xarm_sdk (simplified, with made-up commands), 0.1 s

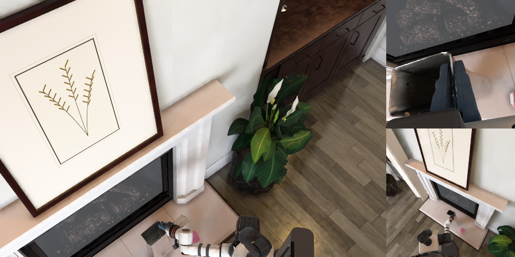R 483 -273 519, 70 -39 -60, -57 -81 -14, 8. Camera 265 476 2574, 6 -56 -82, -99 -15 3
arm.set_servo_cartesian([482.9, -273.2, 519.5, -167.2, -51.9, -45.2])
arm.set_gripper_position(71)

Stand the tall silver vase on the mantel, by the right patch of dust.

arm.set_servo_cartesian([482.3, -272.3, 523.3, -165.6, -52.2, -46.5])
arm.set_gripper_position(0)
